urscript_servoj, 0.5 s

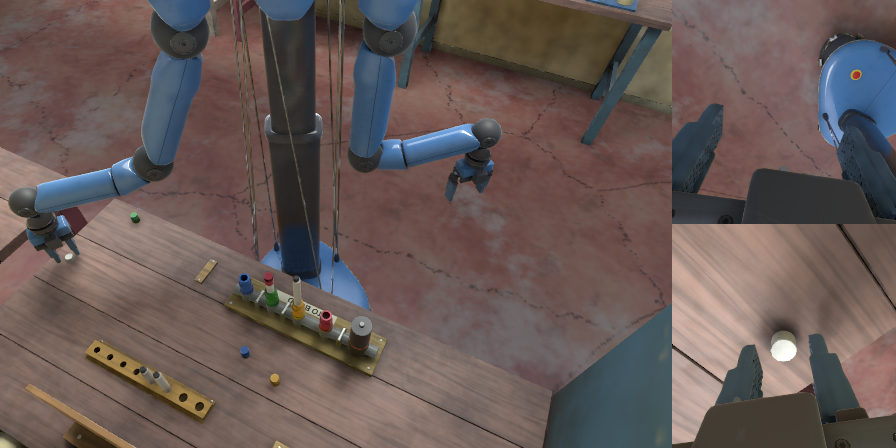R joints 75 18 70 0 -88 -104, 196 -662 32, 0 0 -100, 48 -88 0, 40. L joints 85 -9 122 0 -113 -70, 105 500 142, 0 0 -100, 26 -97 0, 94. Torso joints 835. Base. Camera 981 23 1135, -61 7 -79, 7 100 3
servoj([1.3171, 0.3064, 1.2284, 0.0006, -1.5341, -1.8163]) # right
rq_move(147) # right
servoj([1.4840, -0.1616, 2.1357, 0.0027, -1.9713, -1.2190]) # left
rq_move(0) # left
set_torso([0.835])
set_base([0.000, 0.000, 0.0000])

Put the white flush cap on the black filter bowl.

servoj([1.3157, 0.3134, 1.1637, 0.0005, -1.4757, -1.8149]) # right
rq_move(255) # right
set_base([0.000, 0.000, -0.0001])
